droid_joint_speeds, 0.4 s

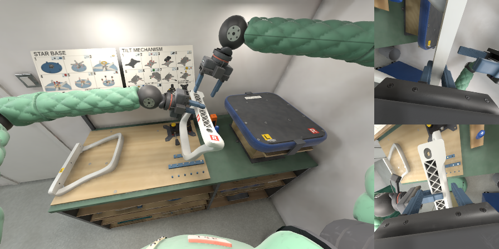R joints 113 54 -98 124 114 -73 68, 610 -130 1275, -1 34 -94, 2 -94 -34, 70. L joints 86 43 -89 131 90 -21 87, 565 -109 1218, 2 -94 -35, 2 -35 94, 22. Torso joints 769. Base. Head -6 43. Camera 147 -9 1533, 72 -7 -69, -10 -100 0

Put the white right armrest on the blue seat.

[-0.04, -0.02, -0.01, 0.02, -0.05, 0.04, 0.03, 0.36, 0.00, 0.00, 0.00, 0.00, 0.00, 0.00, 0.00, 1.00, 0.000, 0.000, 0.000, 0.000, 0.00, 0.00]
